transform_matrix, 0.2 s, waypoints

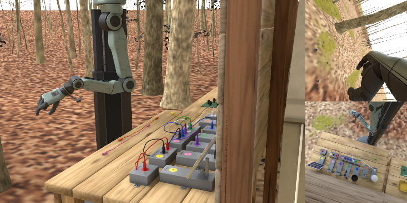R 202 -420 134, -31 -51 -80, 67 -72 20, 45, tips 18 13 145, 20 100 146, 8 53 89, -13 48 80. Base. Camera 2149 -120 625, -96 17 -23, 18 98 -2
matrix: 0.675 0.669 -0.310 0.202 0.476 -0.716 -0.510 -0.420 -0.564 0.197 -0.802 0.134; gripper: 0.045; thumb: 0.018 0.013 0.145; index: 0.020 0.100 0.146; middle: 0.008 0.053 0.089; ring: -0.013 0.048 0.080
base: 0.000 0.000 0.000

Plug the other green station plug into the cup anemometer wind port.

matrix: 0.654 0.705 -0.274 0.216 0.527 -0.684 -0.504 -0.412 -0.543 0.186 -0.819 0.161; gripper: 0.035; thumb: 0.021 0.020 0.134; index: 0.021 0.093 0.135; middle: 0.008 0.052 0.089
